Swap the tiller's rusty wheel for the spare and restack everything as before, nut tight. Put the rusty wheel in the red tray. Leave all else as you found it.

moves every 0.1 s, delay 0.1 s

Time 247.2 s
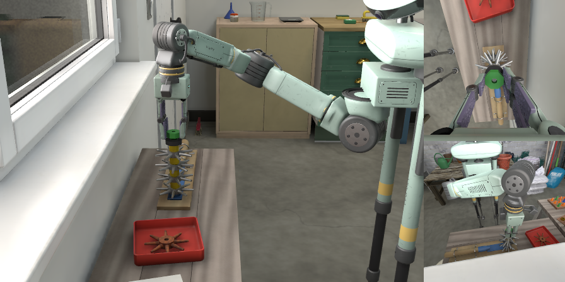C520 R473609567500600500401500513033e531580628

R500500500500554500500
R500500500500553500500
R500500500500554500500
R500500500500553500500
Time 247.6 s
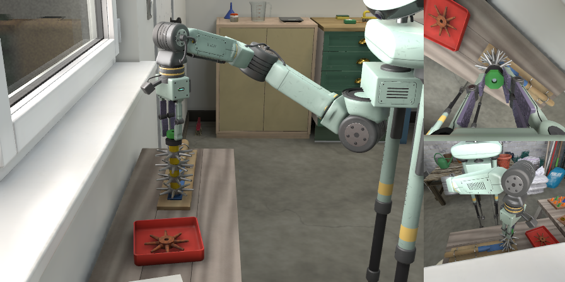C520 R473609567500600500451500587033e534575628

R500500500500554500500e501498500
R500500500500555500500
R500500500500554500500e499502500
R500500500500552500500
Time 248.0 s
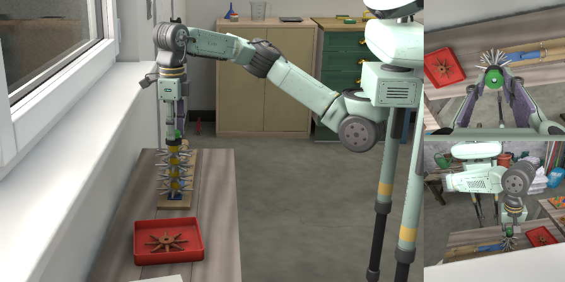C520 R473609567500600500529500596033e535572628

R500500500500488500500e502497500
hold
hold
hold
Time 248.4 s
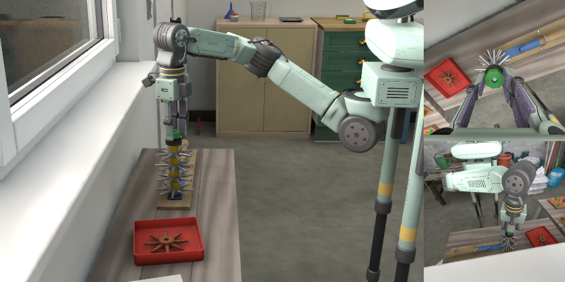C520 R474609567500600500539500592034e535572628

hold
R499500501500507500500
R499500501500515500500e498503501
R499500501500517501500e496508502
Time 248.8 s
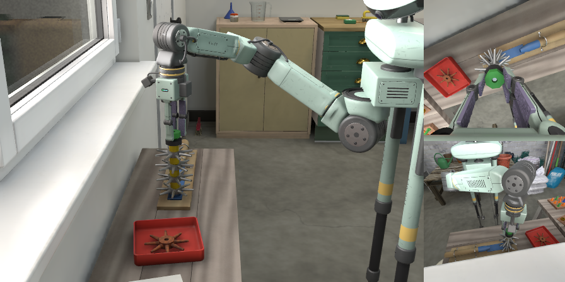C520 R474609567500600500542500591034e536572628

R499500501500516500500
R499500501500515500500
R499500501500513501500
R499500501500511500500
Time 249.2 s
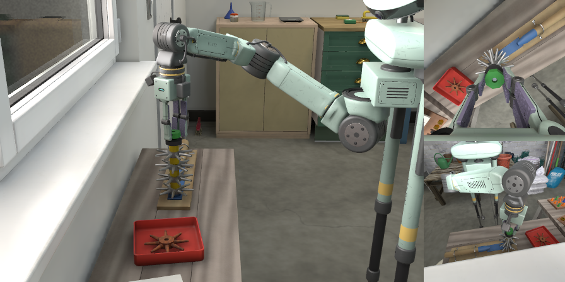C520 R473609567500600500562500578034e535573628

R499499501500511500500
hold
R500499501500505501500
hold
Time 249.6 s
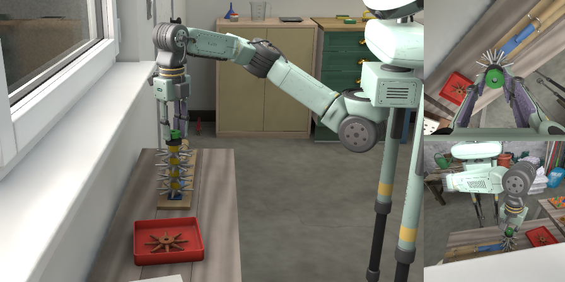C520 R473609567500600500570500572034e535573628

hold
R500499501500503500516
hold
hold
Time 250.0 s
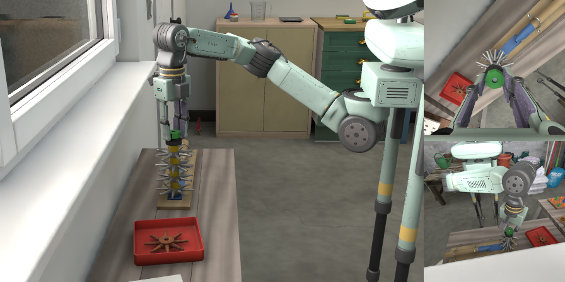C520 R473609567500600500570500571034e535573628

hold
hold
hold
R500499500
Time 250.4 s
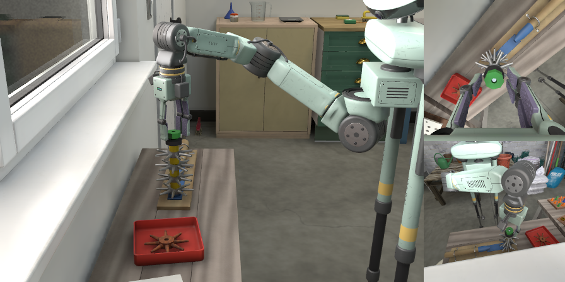C520 R473609567500600500572500569050e535572628

R500496500
R500492500
R500487500
R501483500500498500500
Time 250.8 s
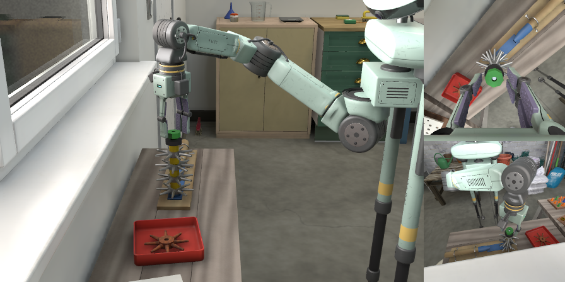C520 R473606567500600500572500569050e536572627

R509482501500487500500
R518482504500474500540
R526485506500462500500
R531488506500453500500
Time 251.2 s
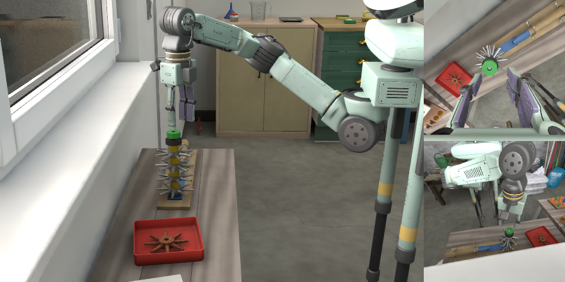C520 R479599568500600500550500587052e537569628

R532491507500451500500e504510519
R532492507501453499500
R525495505501463499500
R518497503500474499500
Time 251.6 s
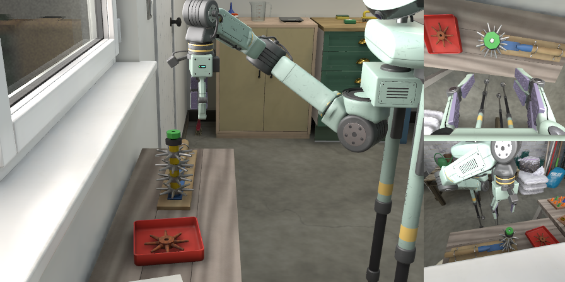C520 R493594570499600500482499598083e540572636

R511499502500484499500
R505499501500491499500
R502500501
hold
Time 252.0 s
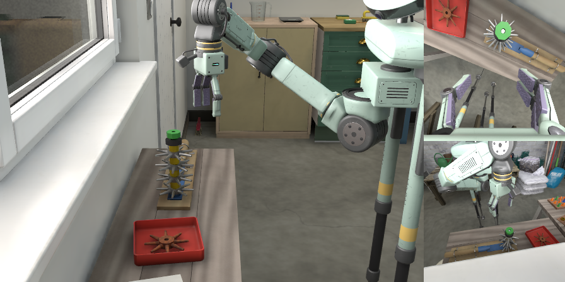C520 R497594571500600500461500592090e540574638

R500500500500500500500
hold
hold
hold
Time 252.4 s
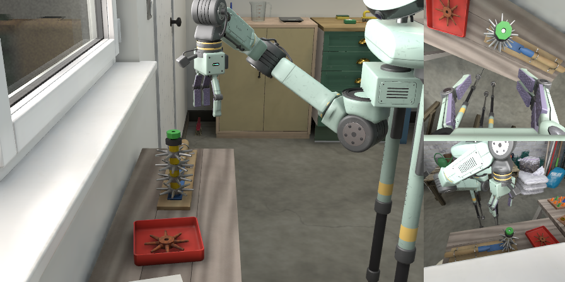C520 R497594571500600500461500592090e540575638

hold
hold
hold
hold
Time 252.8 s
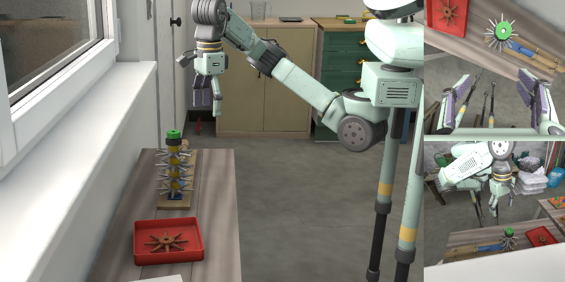C520 R497594571500600500461500592090e540575638

done
